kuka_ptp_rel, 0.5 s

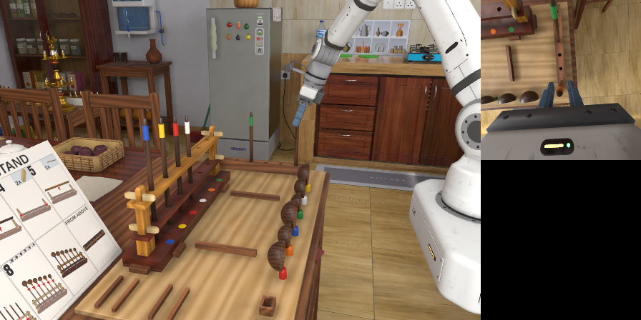R joints 55 34 100 26 36 -71, 447 -458 192, 34 -3 -94, -9 -100 0, 26. Torso joints 553. Base. Camera 393 785 542, 17 -92 -36, -98 -18 -1

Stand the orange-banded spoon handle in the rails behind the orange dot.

PTP_REL {A1 -0.32, A2 0.31, A3 -0.07, A4 -0.58, A5 -0.61, A6 0.51}
GRIP(0.0)
